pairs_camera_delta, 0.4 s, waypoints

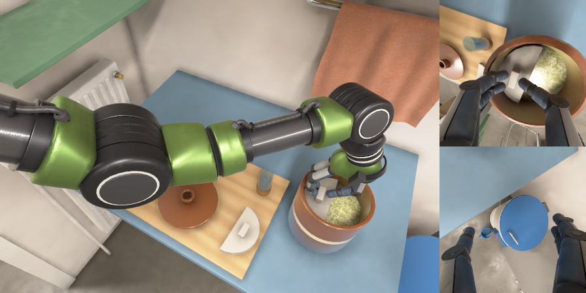R 431 302 514, 18 17 97, 77 -63 -3, 126, tips 0 -75 146, 12 74 147, -12 74 147. L 229 95 607, -21 54 81, 93 37 0, 18, tips 0 18 145, 12 -15 147, -12 -19 146. Camera 696, -2 -62 -79

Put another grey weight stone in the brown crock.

R: position x=+0 y=+0 z=+0 rotation rx=-0.3 ry=-0.2 rz=-0.2 thumb thumb_x=+0 thumb_y=+0 thumb_z=+0 index index_x=+0 index_y=+0 index_z=+0 middle middle_x=+0 middle_y=+0 middle_z=+0 | L: position x=-71 y=-8 z=-43 rotation rx=-1.4 ry=+6.2 rz=+1.6 grip=+7 thumb thumb_x=+0 thumb_y=+3 thumb_z=+1 index index_x=+0 index_y=-5 index_z=+0 middle middle_x=+0 middle_y=-2 middle_z=+0
